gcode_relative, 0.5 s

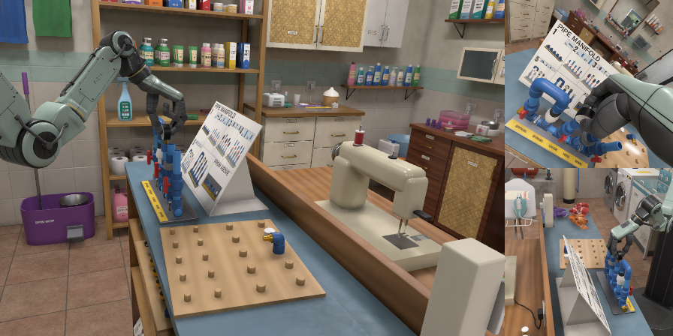R 701 -2 230, 3 -2 -100, 81 -58 3, 15, tips 19 37 148, 31 71 150, 8 71 150, -13 51 68. Camera -170 -747 500, 84 44 -32, 48 -88 6

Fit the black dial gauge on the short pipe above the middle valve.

G91 G1 X0.2 Y-1.0 Z-15.1 A0.0 B0.0 C0.0 S0.5
